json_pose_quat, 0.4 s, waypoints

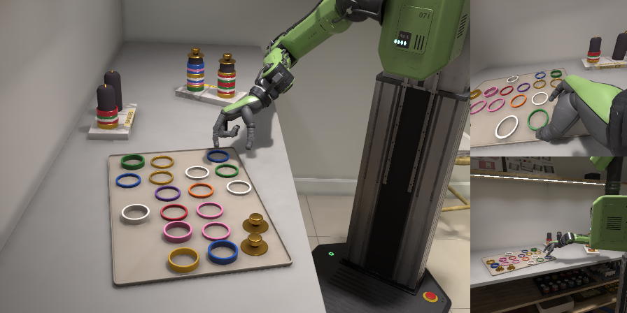R 432 -306 864, 58 35 -73, 51 -86 0, 44, tips 15 6 125, 15 87 125, 6 43 74, -10 40 66. Base. Camera 1401 349 1450, -74 -49 -47, -57 82 5
{"arm": {"position": [0.432, -0.306, 0.864], "rotation": [0.097, -0.898, -0.247, -0.351], "gripper": 0.044, "thumb": [0.015, 0.006, 0.125], "index": [0.015, 0.087, 0.125], "middle": [0.006, 0.043, 0.074], "ring": [-0.010, 0.040, 0.066]}, "base": [0.000, 0.000, 0.000]}

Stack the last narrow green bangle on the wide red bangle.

{"arm": {"position": [0.461, -0.297, 0.845], "rotation": [0.094, -0.900, -0.240, -0.352], "thumb": [0.015, 0.006, 0.124]}}
